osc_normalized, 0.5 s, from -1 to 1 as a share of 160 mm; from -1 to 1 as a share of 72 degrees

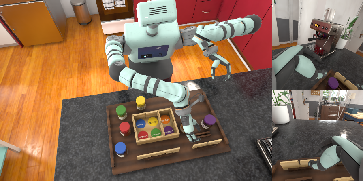R 700 106 131, 23 60 -77, 92 -40 -4, 28, tips 13 19 104, 18 60 105, 4 59 105. L 506 232 244, 79 -29 -54, -35 -94 0, 27, tips 13 -20 104, 18 -59 105, 3 -59 105. Base. Camera 928 -144 856, -56 1 -83, 10 99 -5

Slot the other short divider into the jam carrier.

[0.140, 0.210, -0.118, 0.027, -0.024, 0.267, 0.30, 0.000, 0.000, 0.000, 0.000, 0.000, 0.000, 0.000, 0.000, 0.000, 0.000, 0.000, 0.000, 0.000, 0.000, 0.000, 0.33, 0.000, 0.000, 0.000, 0.000, 0.000, 0.000, 0.000, 0.000, 0.000, 0.000, 0.000, 0.000]
